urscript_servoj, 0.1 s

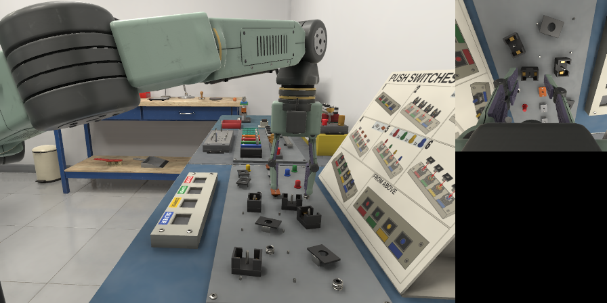R joints 53 105 -83 89 -74 97 -30, 762 -66 56, -1 0 -100, -92 39 1, 50. Torso joints 592. Base. Camera 541 -551 246, 19 95 -25, 98 -20 0
servoj([0.9321, 1.8393, -1.4569, 1.5562, -1.2954, 1.6908, -0.5159])
rq_move(150)
set_torso([0.592])
set_base([0.000, 0.000, 0.0000])

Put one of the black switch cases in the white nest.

servoj([0.9331, 1.8356, -1.4622, 1.5640, -1.3052, 1.6806, -0.5123])
set_base([0.000, 0.000, -0.0001])
